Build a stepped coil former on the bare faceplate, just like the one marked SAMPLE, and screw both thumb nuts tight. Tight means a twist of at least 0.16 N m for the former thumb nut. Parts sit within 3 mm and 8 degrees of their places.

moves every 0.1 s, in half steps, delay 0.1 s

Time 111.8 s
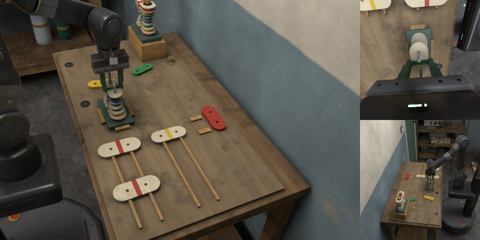C542 R449675484499600499408499461045e388559444

R501514498
R501508498500502500513
hold
hold
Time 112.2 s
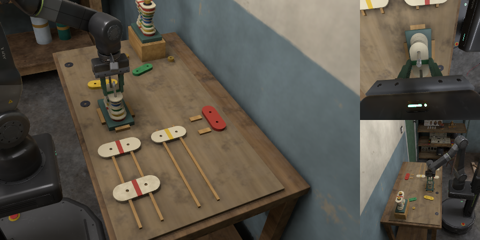C542 R449677484500600500408499461045e390560446

hold
R498500499
hold
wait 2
R496480515501506498500
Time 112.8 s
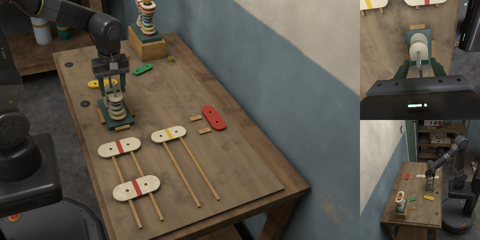C542 R449678484500600500408500462058e390560446

R495462534501514498500
R492458554500524500500
R492464571499534502500
R493470580500538500500
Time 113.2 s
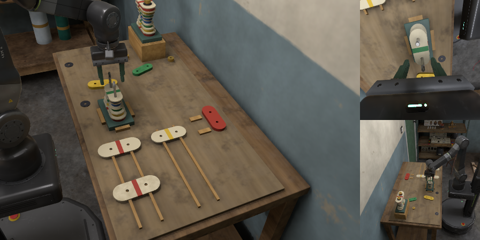C542 R448670493500600500403500475058e388559445

R496478579502538501500
R501484576502536501500
R504492575500536500500
R509500574500538500500
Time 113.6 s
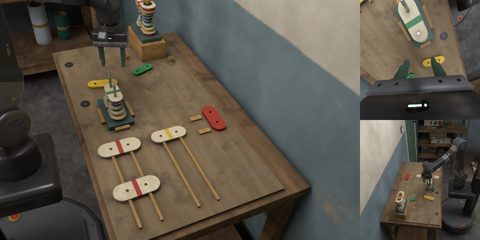C542 R447666511500600499400500503058e390561452

R515506574502538501497
R519514572503536500500
R523524570501536498500
R528534569500538500500
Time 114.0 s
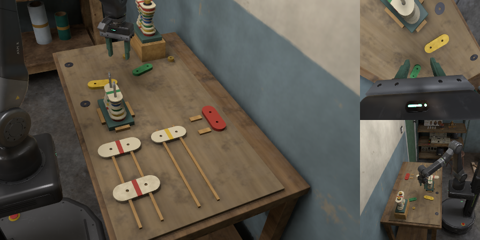C542 R451668527500600500405500532055e396565465

R535542566502538501500
R541552566503536500500
R545558564501536498500
R544556555501534498500
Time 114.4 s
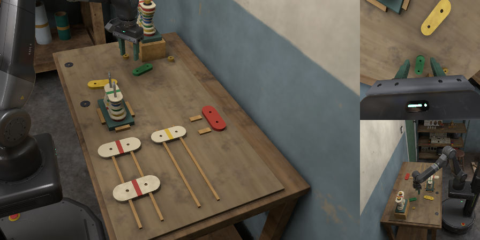C542 R459679543499600500418500557055e404573480

R538552546501528498500
R523544530501518498500
R512536514501510498500
R505518504
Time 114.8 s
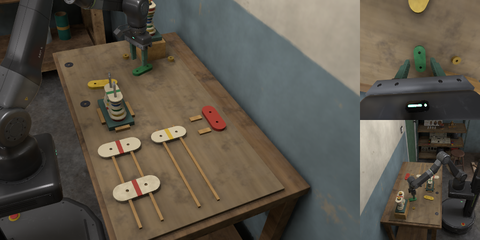C542 R466690552500600499430500572055e412583492

hold
R498498499
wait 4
R498498496
hold
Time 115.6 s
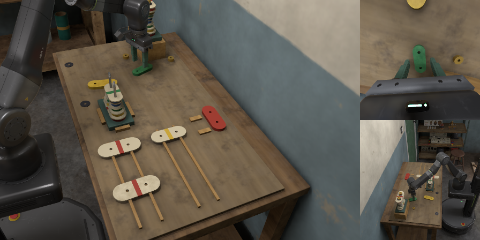C542 R466692552500600500431500572055e413584494

R498496496
hold
hold
hold
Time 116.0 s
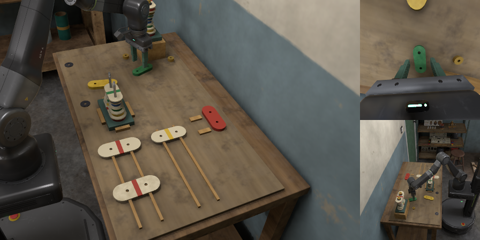C542 R466692552500600500431500572055e413584494

R500516497
R501532496
R501536496
R500530497
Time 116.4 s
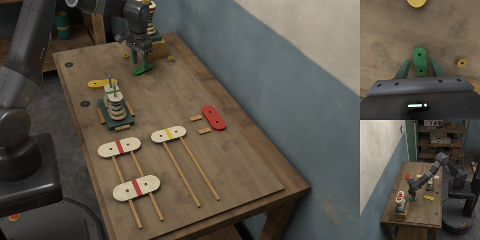C542 R466696552500600500431500572055e414585495

R498520499
R498510499
hold
hold
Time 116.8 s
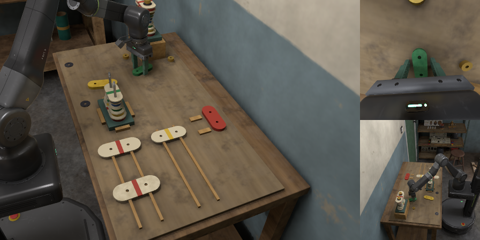C542 R466700552500600500431500572055e415587497

R500498497502500501469
hold
R500498497500500500500
hold
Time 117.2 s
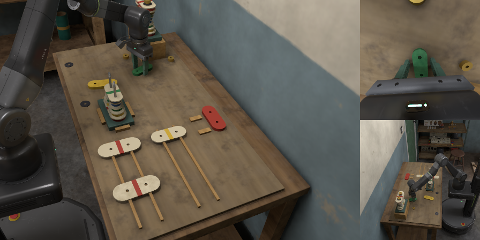C542 R466700552500600500431500572055e415587497

R498498499
hold
hold
hold
R498470493500498500500
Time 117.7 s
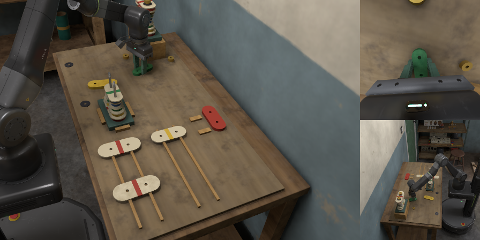C542 R466700552500600500431500572037e415587497

R495444484500494500500
R490434460500482500500
R485438436500470500500
R484442425500464500500
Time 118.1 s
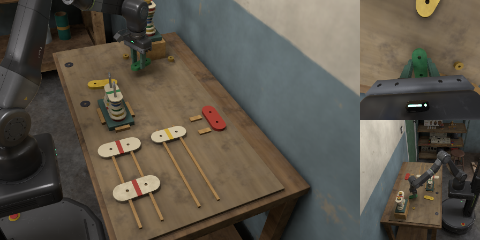C542 R465691548500600500426500567037e412582491

R483446422500464500500
R482450424499464502500
R480450423499462502500
R480448423500462500500
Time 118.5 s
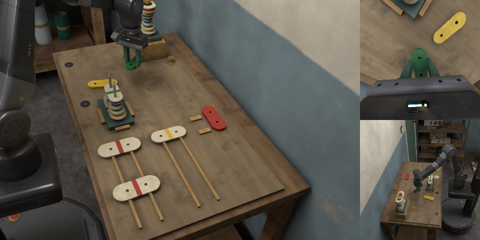C542 R461678529500600500409499541037e406571476

R482448424498464499500
R482450424498464499500
R482450424500464500500
R480450423500464500500
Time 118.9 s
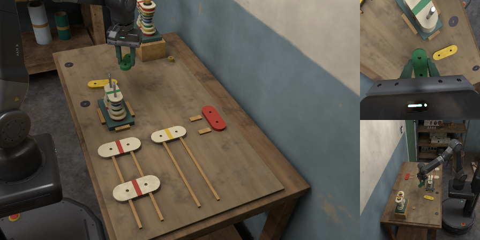C542 R457667513500600500401500513037e398564461

R480450423497464500500
R482450424497464500500
R484452425500464500500
R484458425500464500500
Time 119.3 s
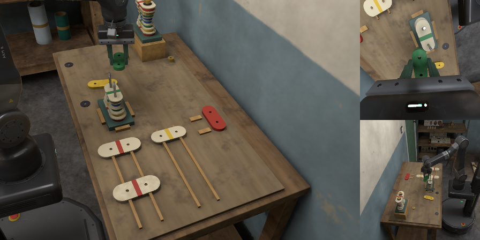C542 R453656496500600500401500486037e388560446

R484470431499466502500
R488502446499474502500
R492530464498482499500
R496538482498490499500
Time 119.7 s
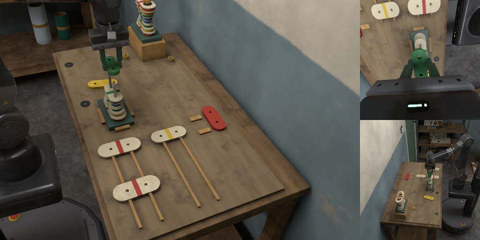C542 R450653483499600500407500464037e380558436

R498530493
R498516499
hold
hold
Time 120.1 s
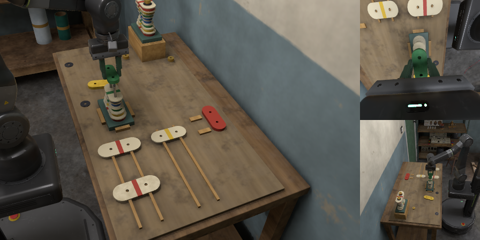C542 R450659481500600500408500461037e381558436

hold
hold
R502500501
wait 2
R500500500
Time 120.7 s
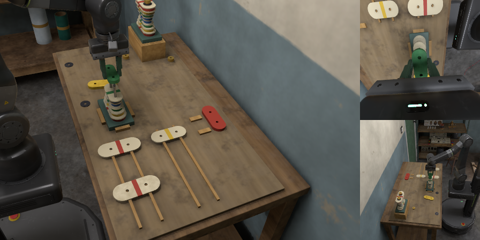C542 R450659481500600500408500461037e381558437

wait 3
R500504500
R500508500
R498512499
R498516499
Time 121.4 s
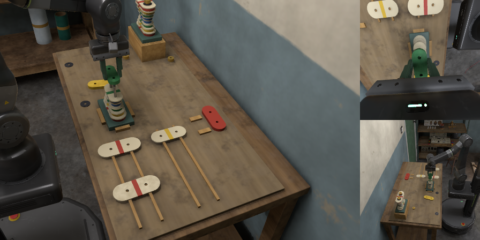C542 R450660482500600500408500461037e382558437

R498522499
R500528500
R500534500
R500540500
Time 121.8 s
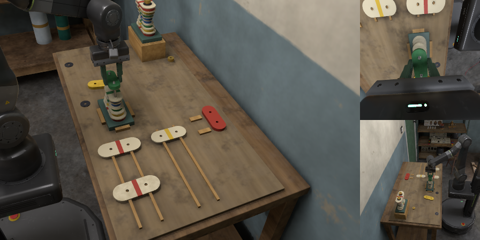C542 R450666482500600500408500461037e384559439

R498544499
R498534499
R500522497
R501512498
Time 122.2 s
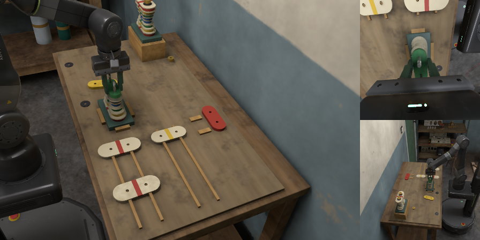C542 R450674482500600500408500461037e387559443

R500508500500500500514
hold
hold
hold
